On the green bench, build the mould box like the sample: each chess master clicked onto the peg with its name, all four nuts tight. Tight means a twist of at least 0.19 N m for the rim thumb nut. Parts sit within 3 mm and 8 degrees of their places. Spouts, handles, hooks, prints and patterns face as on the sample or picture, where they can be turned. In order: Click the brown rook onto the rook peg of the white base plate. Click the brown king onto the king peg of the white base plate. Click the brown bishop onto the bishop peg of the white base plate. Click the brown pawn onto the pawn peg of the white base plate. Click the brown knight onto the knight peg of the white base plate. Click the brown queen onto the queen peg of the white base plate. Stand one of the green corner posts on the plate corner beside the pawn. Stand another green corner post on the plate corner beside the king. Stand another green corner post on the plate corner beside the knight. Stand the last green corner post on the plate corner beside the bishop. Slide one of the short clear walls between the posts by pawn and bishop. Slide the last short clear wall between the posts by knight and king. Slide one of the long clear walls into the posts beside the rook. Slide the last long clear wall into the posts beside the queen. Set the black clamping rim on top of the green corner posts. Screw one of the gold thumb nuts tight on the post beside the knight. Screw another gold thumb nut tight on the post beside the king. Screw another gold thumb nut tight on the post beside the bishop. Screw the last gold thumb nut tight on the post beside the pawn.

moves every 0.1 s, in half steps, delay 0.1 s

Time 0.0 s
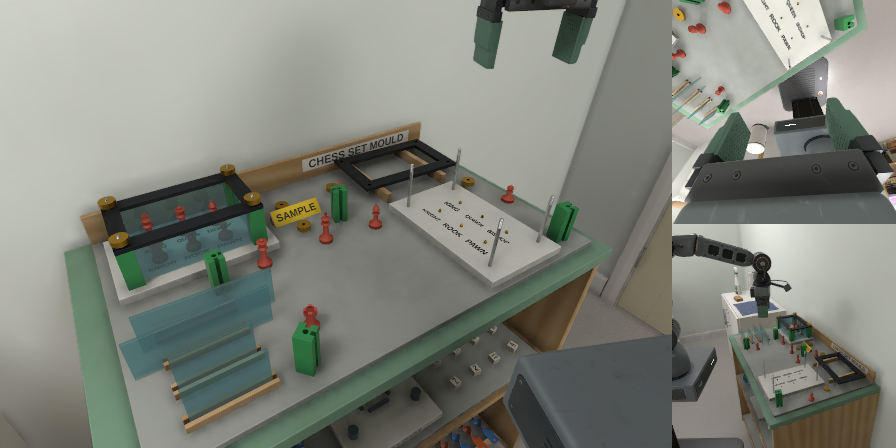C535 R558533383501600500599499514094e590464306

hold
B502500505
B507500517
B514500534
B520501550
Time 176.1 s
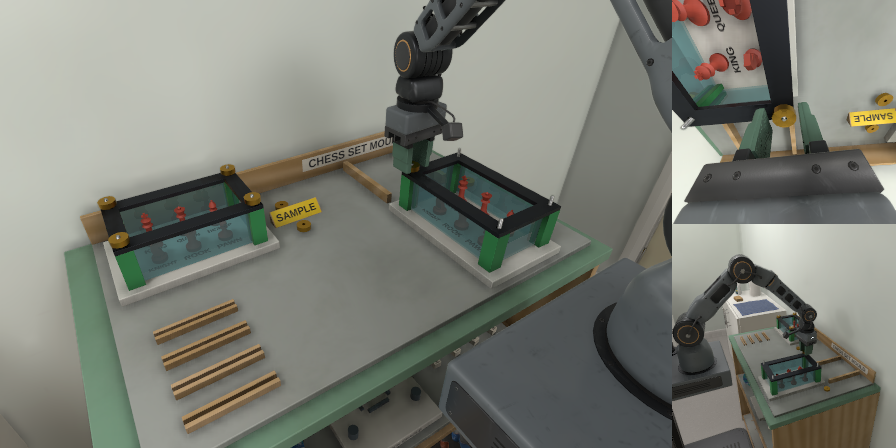C535 R536591425500600498419499442034e561487364

R502500501502412501500
R500500500500394500500
R500498500500390500500
R500500500501390503500
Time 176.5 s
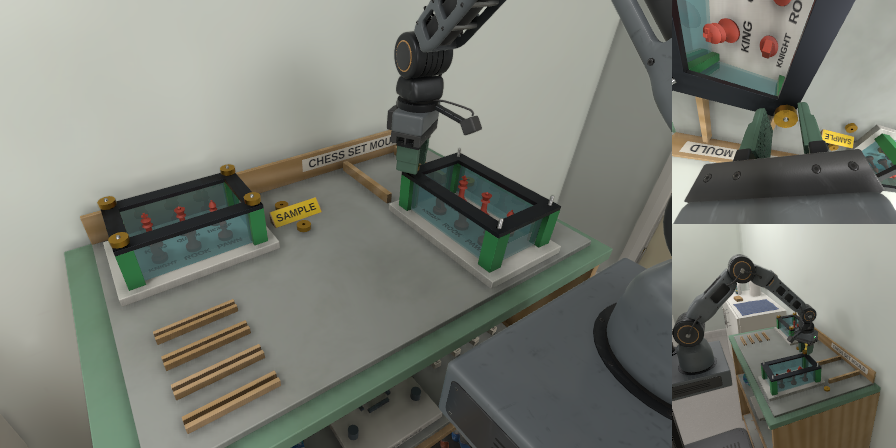C535 R536591425500600499470499405034e561487364

R500500500501390503500
R500500500502390501500
R499500502502390501500
R501500503502390501500
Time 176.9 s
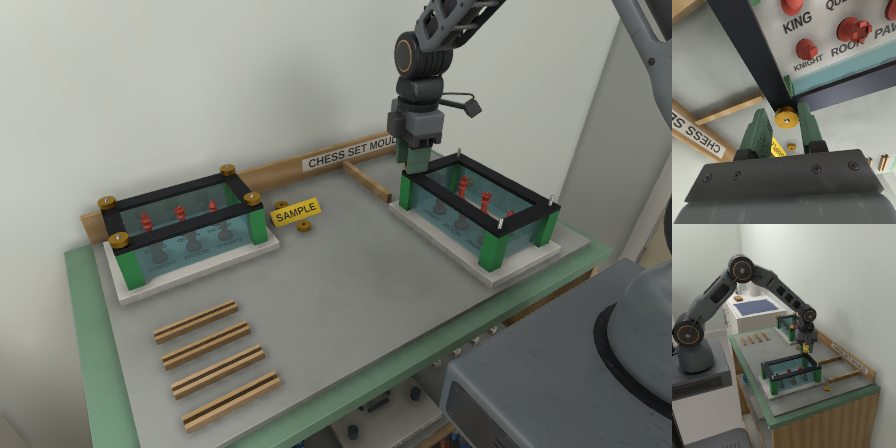C535 R535591424499600499551499414035e561487364

R501500503502390501500
R500500500500390500500
R500500500500388500500
R500500500502388501500
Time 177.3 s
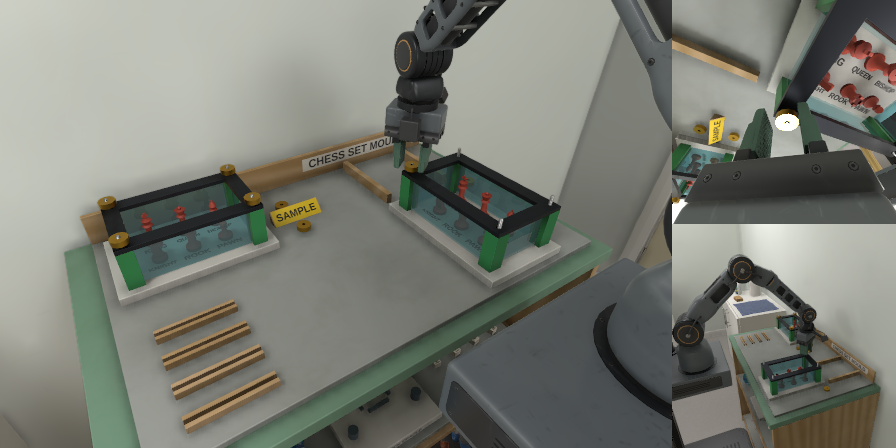C535 R536591425500600498598500480034e561487364

R500500500502390501500
R500500500502390501500
R500500500500390500500
R500500500500390500500
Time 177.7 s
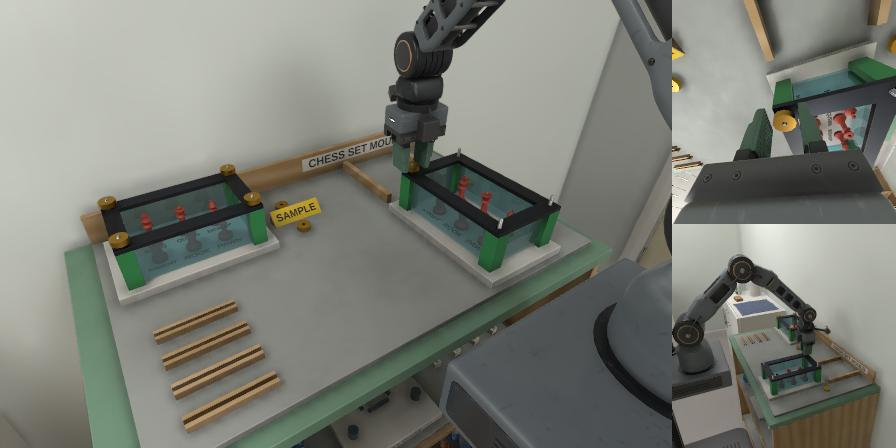C535 R536591425500600499580501559034e561487364

R500500500501390503500
R500500500501390503500
R500500500502390501500
R500500500502390501500
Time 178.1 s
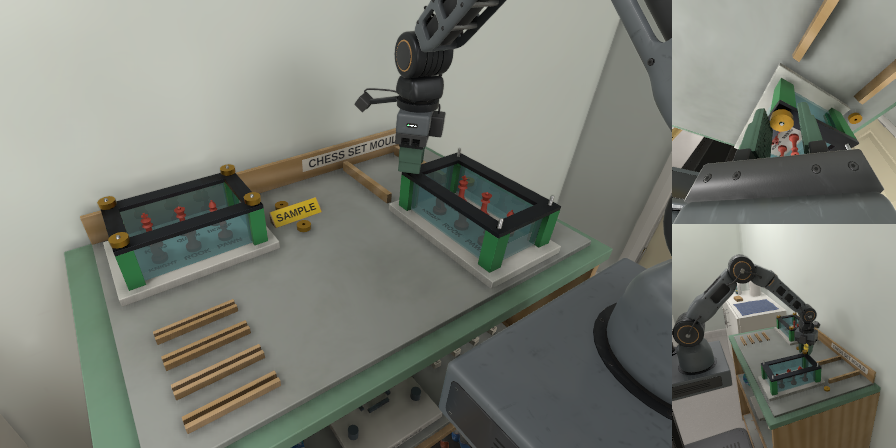C535 R536591425499600498510502599035e561487364

R502500501502390501500
R502500501502390501500
R499500502502390501500
R499500502502390501500
